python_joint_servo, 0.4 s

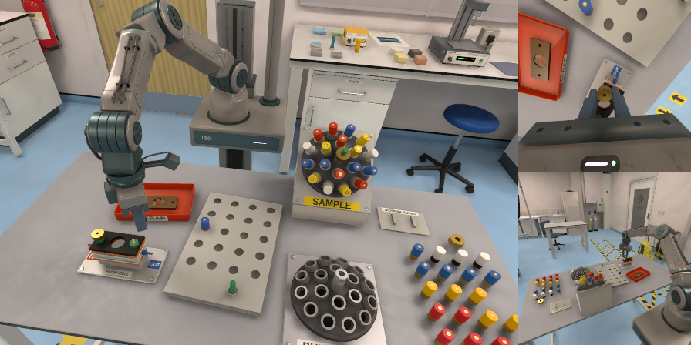R joints 26 50 35 68 -27 71 -111, 687 -89 133, 0 0 -100, 87 49 0, 25. Torso joints 518. Camera 1119 184 653, -77 -4 -63, -9 99 5
arm.servo_j([0.457, 0.866, 0.605, 1.181, -0.479, 1.236, -1.943])
arm.gripper.move(0.025)
torso.move(0.518)

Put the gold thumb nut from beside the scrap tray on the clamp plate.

arm.servo_j([0.461, 0.967, 0.665, 1.048, -0.561, 1.289, -2.363])
arm.gripper.move(0.017)
